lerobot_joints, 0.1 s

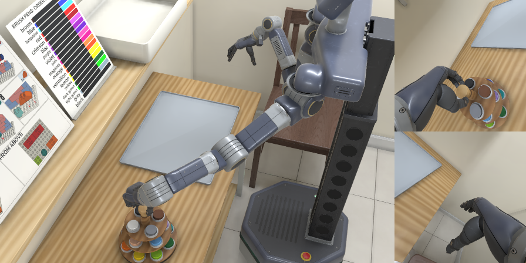R joints 6 12 33 119 16 -100 -33, 402 -341 118, 0 0 -100, 100 0 0, 96, tips 15 -12 123, 21 106 124, 4 106 125, -13 107 122, -28 104 102. L joints 52 76 22 27 17 -101 -88, 484 617 189, 1 0 -100, -84 55 0, 31, tips 16 -23 124, 24 -69 125, 6 -69 125, -10 -43 56, -22 -42 51. Torso joints 556. Base. Camera 63 1384 1357, 22 -68 -70, -95 -31 0
{"right_j1.pos": 5.6, "right_j2.pos": 12.5, "right_j3.pos": 33.0, "right_j4.pos": 119.1, "right_j5.pos": 16.3, "right_j6.pos": -99.7, "right_j7.pos": -32.7, "right_grip.pos": 100, "right_thumb_x.pos": 15.0, "right_thumb_y.pos": -12.0, "right_thumb_z.pos": 123.1, "right_index_x.pos": 21.1, "right_index_y.pos": 105.6, "right_index_z.pos": 124.2, "right_middle_x.pos": 4.0, "right_middle_y.pos": 106.3, "right_middle_z.pos": 125.3, "right_ring_x.pos": -12.5, "right_ring_y.pos": 106.7, "right_ring_z.pos": 121.6, "right_little_x.pos": -28.1, "right_little_y.pos": 104.4, "right_little_z.pos": 102.2, "left_j1.pos": 51.9, "left_j2.pos": 75.5, "left_j3.pos": 21.8, "left_j4.pos": 26.7, "left_j5.pos": 16.6, "left_j6.pos": -100.9, "left_j7.pos": -87.6, "left_grip.pos": 32, "left_thumb_x.pos": 16.1, "left_thumb_y.pos": -23.1, "left_thumb_z.pos": 124.1, "left_index_x.pos": 23.8, "left_index_y.pos": -68.7, "left_index_z.pos": 125.5, "left_middle_x.pos": 6.4, "left_middle_y.pos": -69.0, "left_middle_z.pos": 125.1, "left_ring_x.pos": -10.3, "left_ring_y.pos": -42.6, "left_ring_z.pos": 55.6, "left_little_x.pos": -21.8, "left_little_y.pos": -41.6, "left_little_z.pos": 51.2, "t1.pos": 556.4, "forward.pos": 0.0, "left.pos": 0.0, "turn_left.pos": 0.0}

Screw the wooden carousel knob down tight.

{"right_j1.pos": 5.5, "right_j2.pos": 12.4, "right_j3.pos": 33.0, "right_j4.pos": 119.2, "right_j5.pos": 16.3, "right_j6.pos": -99.7, "right_j7.pos": -32.6, "right_grip.pos": 100, "right_thumb_x.pos": 14.9, "right_thumb_y.pos": -12.0, "right_thumb_z.pos": 123.1, "right_index_x.pos": 21.1, "right_index_y.pos": 105.6, "right_index_z.pos": 124.3, "right_middle_x.pos": 3.9, "right_middle_y.pos": 106.3, "right_middle_z.pos": 125.3, "right_ring_x.pos": -12.6, "right_ring_y.pos": 106.7, "right_ring_z.pos": 121.6, "right_little_x.pos": -28.2, "right_little_y.pos": 104.3, "right_little_z.pos": 102.2, "left_j1.pos": 52.0, "left_j2.pos": 75.7, "left_j3.pos": 21.7, "left_j4.pos": 26.4, "left_j5.pos": 16.3, "left_j6.pos": -100.8, "left_j7.pos": -87.0, "left_grip.pos": 16, "left_thumb_x.pos": 14.5, "left_thumb_y.pos": -32.5, "left_thumb_z.pos": 122.1, "left_index_x.pos": 23.4, "left_index_y.pos": -64.1, "left_index_z.pos": 124.3, "left_middle_x.pos": 6.3, "left_middle_y.pos": -64.5, "left_middle_z.pos": 123.6, "left_ring_x.pos": -10.5, "left_ring_y.pos": -42.8, "left_ring_z.pos": 55.2, "left_little_x.pos": -21.1, "left_little_y.pos": -40.7, "left_little_z.pos": 51.6, "t1.pos": 556.4, "forward.pos": 0.0, "left.pos": 0.0, "turn_left.pos": 0.0}
